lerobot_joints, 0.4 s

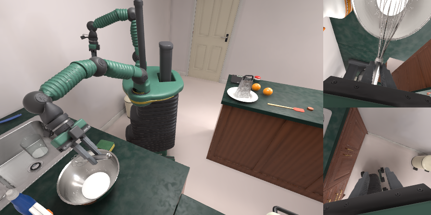R joints 28 -4 29 113 2 60 0, 429 -180 1238, 18 -1 -98, 1 -100 1, 45. L joints 40 57 -44 49 -3 79 -95, 235 764 1201, -54 32 -78, -49 -87 -1, 19. Torso joints 755. Base. Camera 47 1115 1672, -12 -79 -60, -99 14 1
{"right_j1.pos": 27.9, "right_j2.pos": -4.0, "right_j3.pos": 29.3, "right_j4.pos": 113.2, "right_j5.pos": 1.7, "right_j6.pos": 59.9, "right_j7.pos": 0.3, "right_grip.pos": 41, "left_j1.pos": 39.7, "left_j2.pos": 56.6, "left_j3.pos": -44.1, "left_j4.pos": 48.6, "left_j5.pos": -3.1, "left_j6.pos": 78.9, "left_j7.pos": -95.0, "left_grip.pos": 17, "t1.pos": 755.3, "forward.pos": 0.0, "left.pos": 0.0, "turn_left.pos": 0.0}

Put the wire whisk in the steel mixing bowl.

{"right_j1.pos": 27.8, "right_j2.pos": -4.0, "right_j3.pos": 29.5, "right_j4.pos": 113.2, "right_j5.pos": 1.5, "right_j6.pos": 59.9, "right_j7.pos": 0.6, "right_grip.pos": 41, "left_j1.pos": 39.9, "left_j2.pos": 56.7, "left_j3.pos": -44.0, "left_j4.pos": 48.4, "left_j5.pos": -3.0, "left_j6.pos": 78.9, "left_j7.pos": -95.1, "left_grip.pos": 0, "t1.pos": 755.3, "forward.pos": 0.5, "left.pos": -0.4, "turn_left.pos": -1.9}
